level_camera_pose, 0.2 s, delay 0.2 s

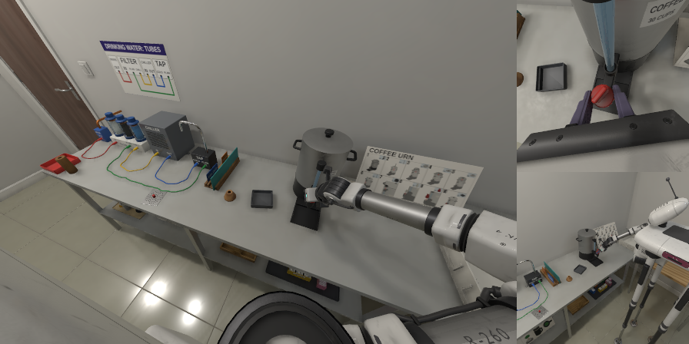R 221 552 452, -2 82 58, 100 -1 5, 36. Base. Camera 715, 0 68 74, 100 0 0
R555638363498582558600499505036 B500500500

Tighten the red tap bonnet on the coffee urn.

R555638363538581545576500435025
